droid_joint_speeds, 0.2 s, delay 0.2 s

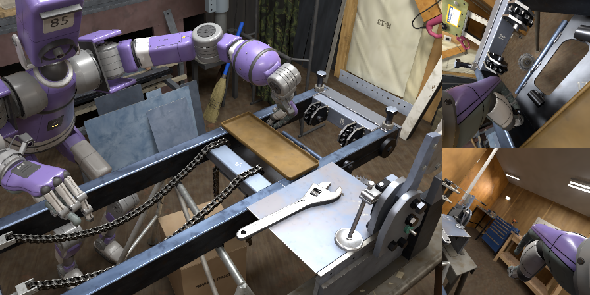R joints 111 55 -35 103 58 -60 22, 678 -239 996, 58 18 -80, 76 23 60, 16, tips 15 25 124, 16 69 125, 7 44 74, -10 40 66. L joints 147 51 -115 59 -96 104 -110, 549 469 772, -49 -22 -84, -17 -92 35, 4, tips 15 -33 124, 16 -60 125, 7 -44 64, -10 -42 57. Torso joints 184. Base. Camera 1230 -440 1555, -56 56 -61, 71 70 -1

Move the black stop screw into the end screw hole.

[0.00, 0.00, 0.00, 0.00, 0.00, 0.00, 0.00, 0.83, 0.000, 0.000, 0.000, 0.000, 0.000, 0.000, 0.000, 0.000, 0.000, 0.000, 0.000, 0.000, 0.04, -0.04, -0.12, 0.32, -0.31, 0.08, 0.42, 1.00, 0.000, 0.000, 0.000, 0.000, 0.000, 0.000, 0.000, 0.000, 0.000, 0.000, 0.000, 0.000, 0.000, 0.000, 0.000, 0.00]
